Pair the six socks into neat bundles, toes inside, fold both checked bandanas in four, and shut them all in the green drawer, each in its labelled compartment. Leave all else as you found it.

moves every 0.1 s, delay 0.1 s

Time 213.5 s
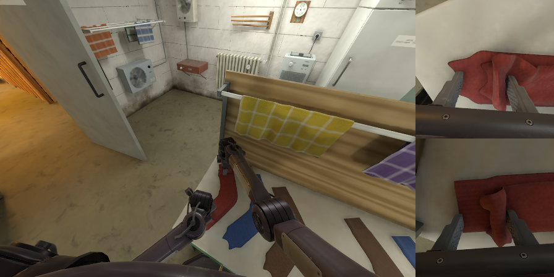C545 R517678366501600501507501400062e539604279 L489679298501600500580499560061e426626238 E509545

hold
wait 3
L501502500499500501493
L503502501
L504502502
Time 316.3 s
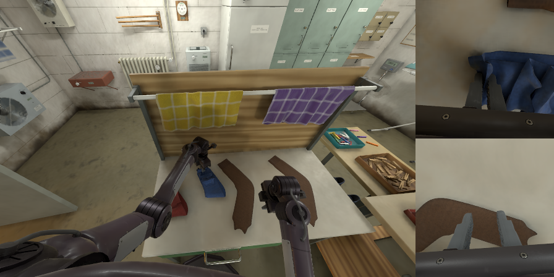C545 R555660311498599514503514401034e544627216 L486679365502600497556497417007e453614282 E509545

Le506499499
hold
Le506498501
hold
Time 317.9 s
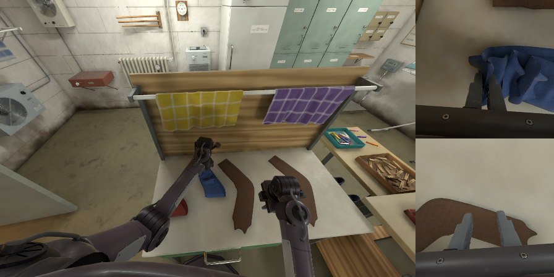C545 R555660311498599514503514401034e544627216 L488668360495600508554509417006e450618276 E509545

L505490488505501503500
L505491488505502503500
L505492487505502503500
L506495486504501503500
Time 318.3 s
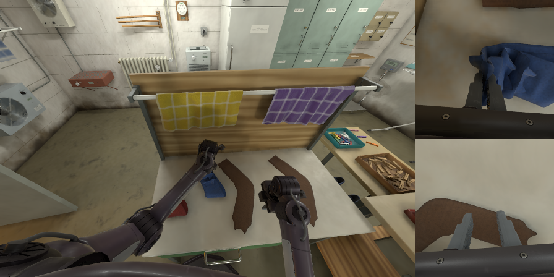C545 R555660311498599514503514401034e544627216 L490664356490598516552519417006e445620274 E509545

L507497486504501503500
L507499486505501502500
L507500485505501502500
L506500485504502503500
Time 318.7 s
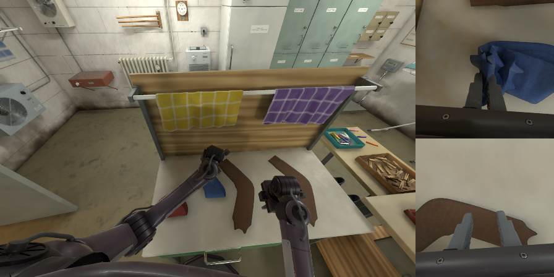C545 R555660311498599514503514401034e544627216 L493663350486596523549527417006e440621273 E509545

L506500486504502503500
L507503486505501502500
L507505487505501502500
L506506487505502503500
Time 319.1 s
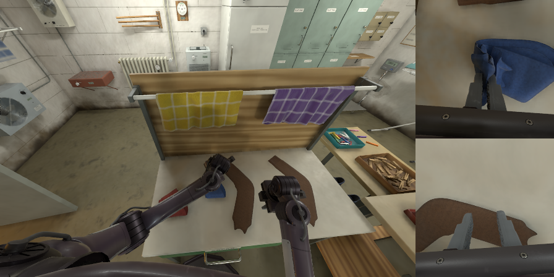C545 R555660311498599514503514401034e544627216 L496664344483594530546534418006e435620274 E509545

L505507487505502503500
L506508488504502502500
L506508488504502502500
L505509489504502502500
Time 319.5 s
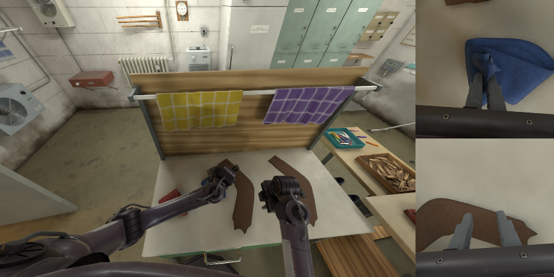C545 R555660311498599514503514401034e544627216 L499667339480591537543542420006e432619276 E509545

L504510490504501502500
L504510491503501502500
L503508493503501501500
L502505494502501500500
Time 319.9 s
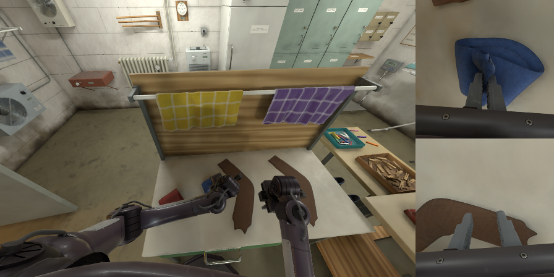C545 R555660311498599514503514401034e544627216 L501671335478588542539548422006e432618279 E509545

L501503496
hold
hold
hold
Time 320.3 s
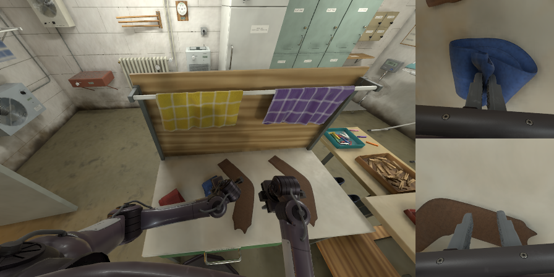C545 R555660311498599514503514401034e544627216 L502673333478587544539549422006e432618279 E509545

hold
hold
L499499499
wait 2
L499500499
hold
L499499499500500501534
hold
L499498498
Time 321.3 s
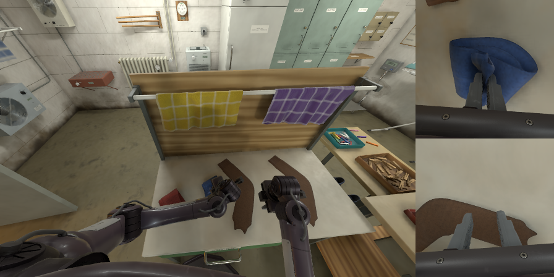C545 R555660311498599514503514401034e544627216 L502673333478587544538549422006e432618279 E509545

L499497497
L498495497
L498495497
L499496498
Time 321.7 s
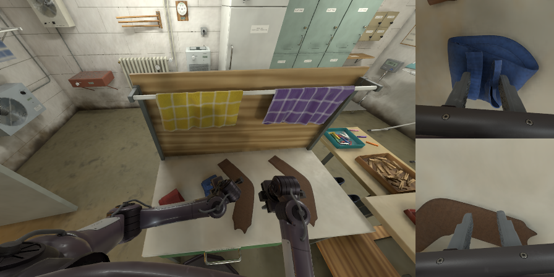C545 R555660311498599514503514401034e544627216 L502672332477587544538549422040e431617279 E509545

hold
hold
hold
L499499499
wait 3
Le497501497
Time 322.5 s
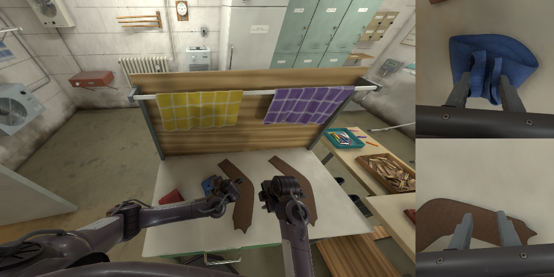C545 R555660311498599514503514401034e544627216 L501671332477587544538549422040e431617280 E509545

hold
Le496502496
hold
hold
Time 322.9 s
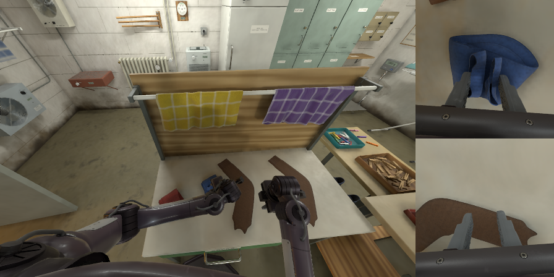C545 R555660311498599514503514401034e544627216 L501671332477587544538550422040e429617279 E509545

hold
Le500503496
hold
L499498499
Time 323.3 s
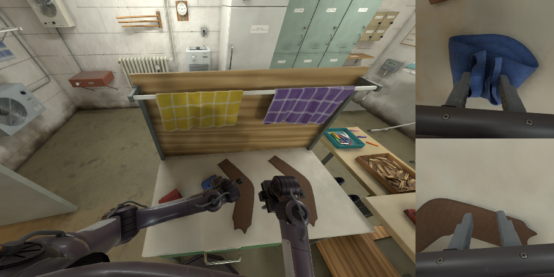C545 R555660311498599514503514401034e544627216 L501671332477587544538550422040e429618278 E509545

L498497500
L496494501500500499500
L494490503e499501496
L492487505e498501496
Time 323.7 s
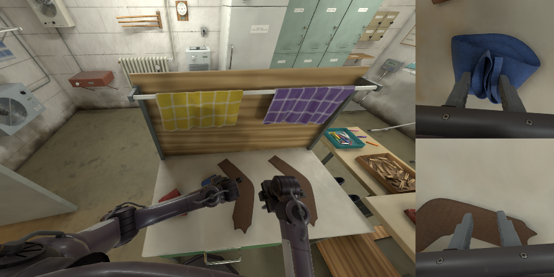C545 R555660311498599514503514401034e544627216 L501670333478587544539549422040e428618277 E509545

L489487506e495501496
L486489506e492502495
L484491507e492501495
L482493507e491500494
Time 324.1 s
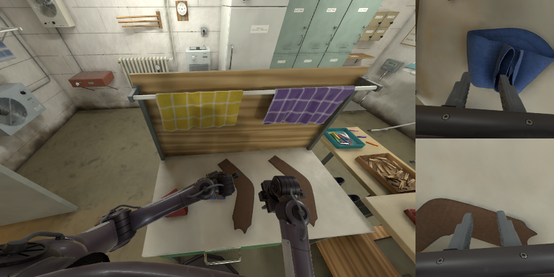C545 R555660311498599514503514401034e544627216 L496665335478587544539549422040e425619275 E509545

L481494507
L481494508
L480494508
L482495507
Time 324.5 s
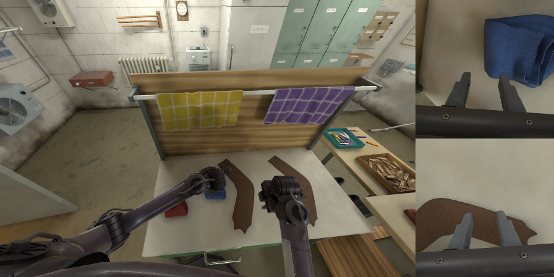C545 R555660311498599514503514401034e544627216 L488662339478587544539549422040e421619272 E509545

L485495506
L488496504
L492497503
L495498501
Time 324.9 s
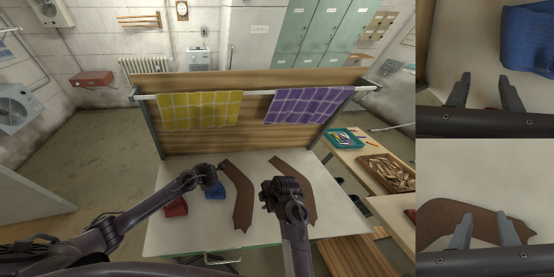C545 R555660311498599514503514401034e544627216 L481660342478587544539549422040e418619269 E509545

hold
hold
hold
R495500498500500500526 L500500500500499499500
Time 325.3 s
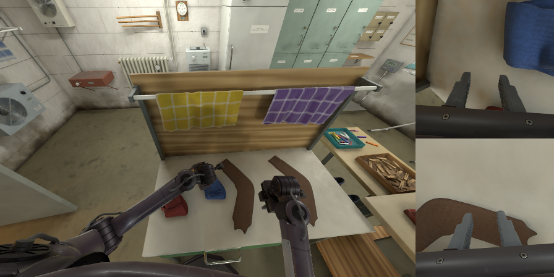C545 R555660311499599514503514401034e544627216 L480660342478587544539549422040e417619269 E509545

R490500497499501500500 L500500501
R482501494499503500500 L500500502499498497500
R475501492498505500500 L501500503498497496500
R469502490497506500500 L501501504498497496500
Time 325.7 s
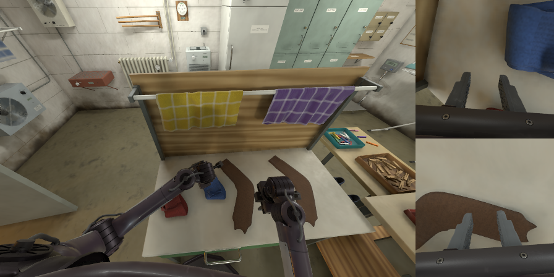C545 R549661309499599512500512401034e546627215 L480660343480588542542547422040e418620268 E509545

R465502489497506500500 L500501505498496495500
R463503488497506501500 L500501505498495494500
R462502489497506501500 L500501505498496495500
R462502489497506501500 L501501506498496495500
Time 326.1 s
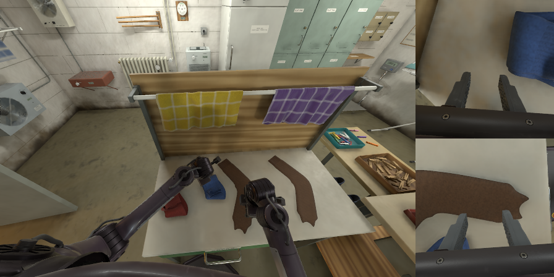C545 R534662305500600507490507401057e553626214 L480661346484591538551541424040e422622265 E509545

R463502488497506500500 L501501506497496495500
R463502488497506500500 L501500505497496495500
R464503489497506501500 L500500505498495495500
R467502490498505501500 L500501505498496495500
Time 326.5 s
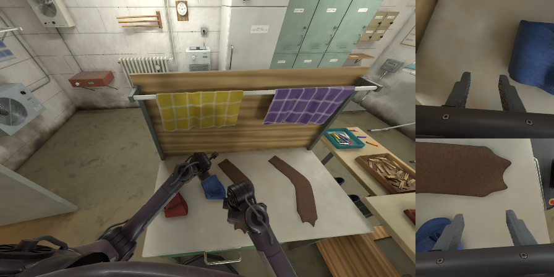C545 R518663300500600503481503402060e556627218 L481662349489594533558533426040e428624263 E509545

R471501491498504500500 L500501504498497496500
R480501494499503500500 L501500502499498497500
R487501495499502501500 L501499501500498498500
hold
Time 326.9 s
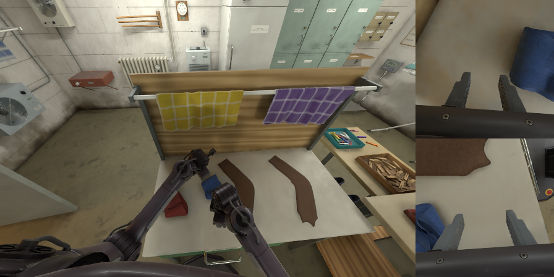C545 R507664297501600500475501403060e555627222 L481662350493595531563528428040e432624262 E509545

L500499499500500500500
R500499499
hold
hold
B501495499
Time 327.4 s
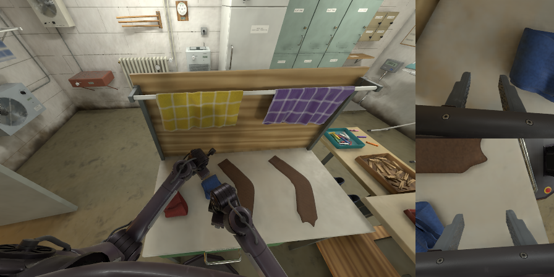C545 R506664296500600500475500403060e554627222 L481662351494595531563528428040e432625262 E509545

B504487498
B507477497
B510468495
B512459494
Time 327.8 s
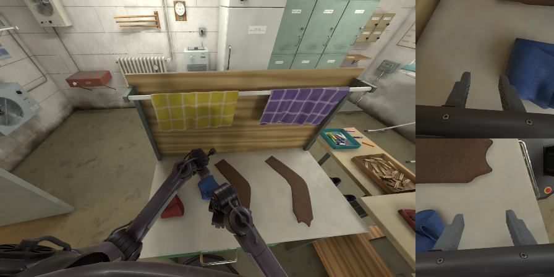C545 R507664297500600500475500403060e554627222 L482662351494595531563527428040e432625262 E509545

B514452493
B516447492
B518442491
B518439491
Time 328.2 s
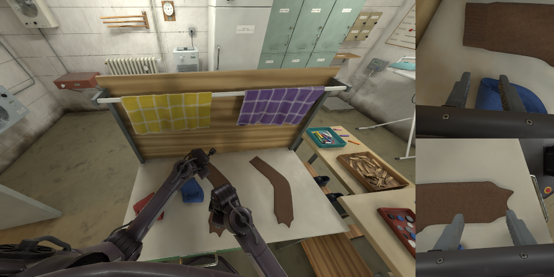C545 R506664296500600500475500403060e552627222 L481662351494595531563528428040e430625261 E509545

B519436491
B519435490
B519435490
B519438490
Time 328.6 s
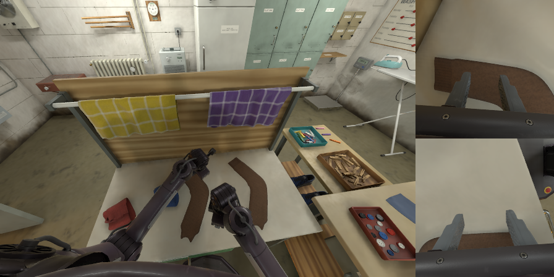C545 R506664296500600500475500403060e551627222 L481662351494595531563528428040e429625261 E509545

B518441491
B516445492
B515451493
B513458494
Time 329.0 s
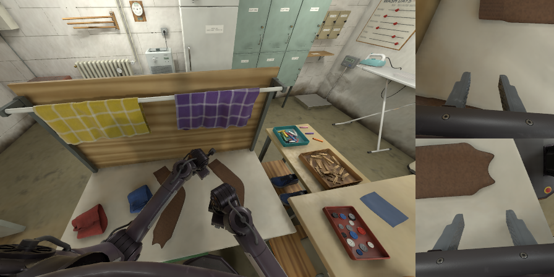C545 R506664296500600500475500403060e551627221 L481662350493595531563528428040e429625261 E509545

B510466495
B507474496
B505483497
B503493499
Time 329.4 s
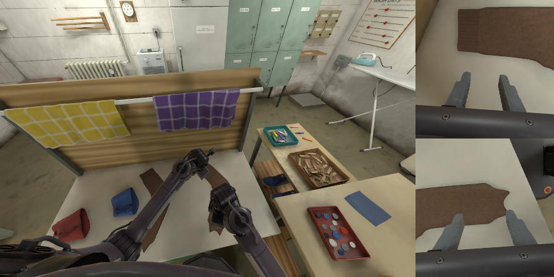C545 R505664296499600500475500403060e552627222 L480662350493595531563528428040e430625261 E509545

hold
hold
hold
hold
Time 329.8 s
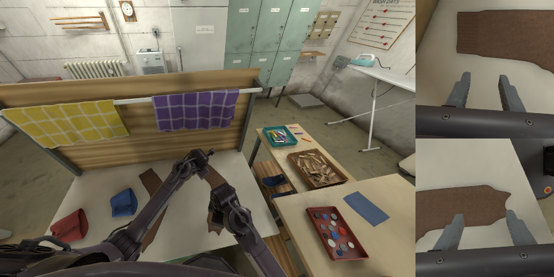C545 R506664296500600500475500403060e555627222 L481662351494595531564528428040e433625262 E509545

hold
R500502500
R498505500
R497510500
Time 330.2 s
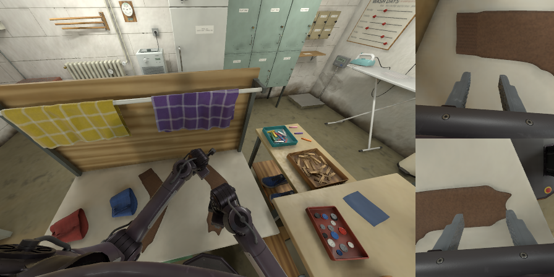C545 R505665297500600500475500403060e554627222 L481662351493595531563528428040e432625262 E509545

R496514501
R496516501
R497516501
R498515500
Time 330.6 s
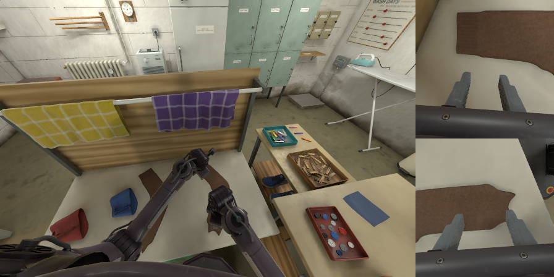C545 R504671297500600500475500403060e554627223 L481662351494595531563528428040e432625262 E509545

R499514500
R500512499
R500509499
R500507499
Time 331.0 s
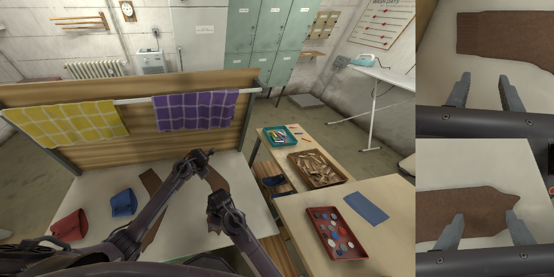C545 R504677298500600500475500403060e554627222 L481662351494595531563528428040e432625262 E509545

R500504499
hold
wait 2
R501500499
R501501499
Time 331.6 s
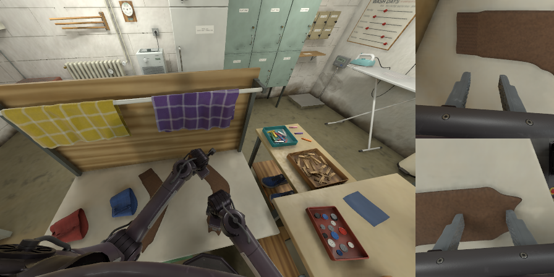C545 R504679298500600500475500403060e554627222 L481662351494595531563528428040e432625262 E509545

R500501500
R500501500
hold
R500501499
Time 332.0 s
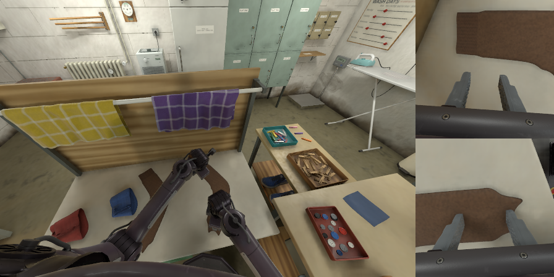C545 R504679298500600500475500403060e554627222 L481662351494595531563528428040e432625262 E509545

hold
hold
R500501499
hold
hold
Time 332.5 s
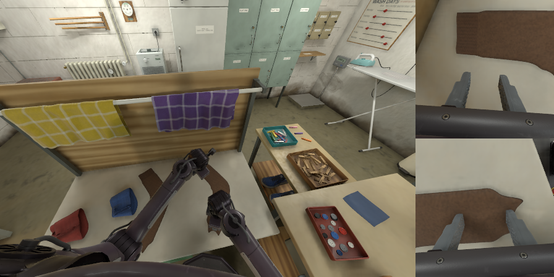C545 R504680298500600500475500403060e554627222 L481662351494595531563528428040e432625262 E509545

R500501499500500500493
R501501500
R501501502
R501501503500500500504
R501501503500500500493
R502501504
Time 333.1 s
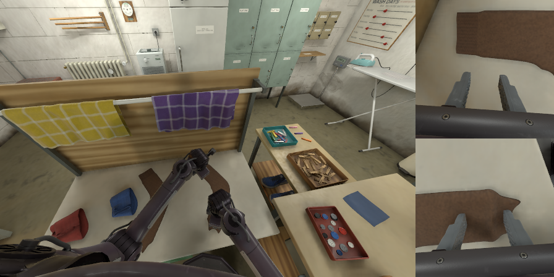C545 R504680299500600500475500403053e554627223 L481662351494595531563528428040e432625262 E509545

R502502504
R502502503500500500504
R502502502500500500493
R502502503
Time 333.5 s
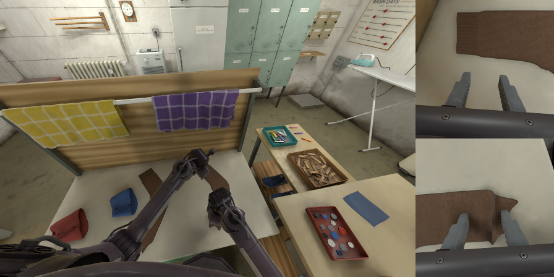C545 R504680301500600500475500403046e553627224 L481662351494595531563528428040e432625262 E509545

R502502504
R502502504
R502502503500500500493
R502502503
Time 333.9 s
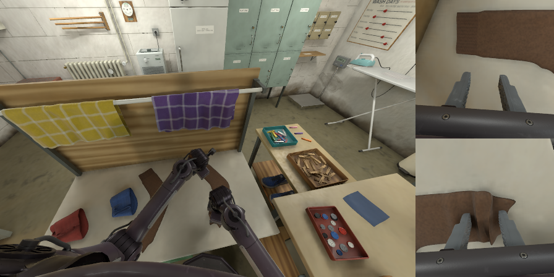C545 R505680303500600501475500403034e552628225 L481662351494595531563528428040e433625262 E509545

R502502503499500500493
hold
R501502500500500500493
hold
